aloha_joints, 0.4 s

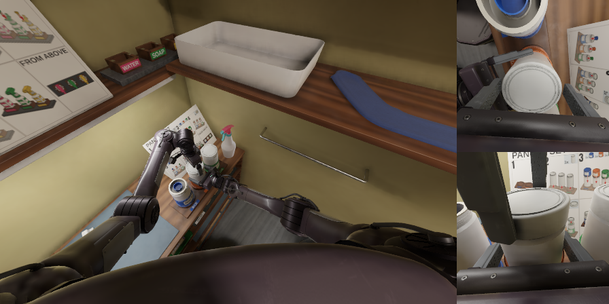R joints 28 4 -68 41 4 25 31, 564 114 914, 58 78 -23, 80 -60 0, 88. L joints 38 0 -8 52 -77 -85 -152, 563 115 980, 0 0 -100, 83 56 0, 101. Torso joints 947. Base. Head -7 53. Camera 131 -8 1650, 60 -7 -80, -12 -99 0
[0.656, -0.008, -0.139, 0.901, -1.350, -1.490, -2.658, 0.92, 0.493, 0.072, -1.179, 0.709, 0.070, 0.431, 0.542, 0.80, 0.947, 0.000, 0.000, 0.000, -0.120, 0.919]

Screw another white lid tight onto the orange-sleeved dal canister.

[0.539, -0.073, -0.044, 1.052, -1.019, -1.620, -2.170, 0.92, 0.494, 0.064, -1.178, 0.692, 0.075, 0.446, 0.538, 0.71, 0.947, 0.000, 0.000, 0.000, -0.119, 0.919]
